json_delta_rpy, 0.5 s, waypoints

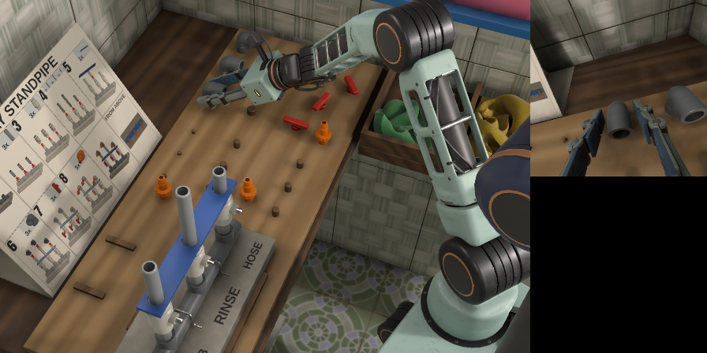R 713 -124 49, 79 24 -57, 29 -96 0, 50. Base. Camera -91 674 1156, 40 -48 -78, -77 -63 0

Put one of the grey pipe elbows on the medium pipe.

{"arm": {"position": {"x": 0.7, "y": -0.3, "z": 0.2}, "rotation": {"roll": 0.0, "pitch": 0.0, "yaw": -0.1}, "grip": 0.06}}
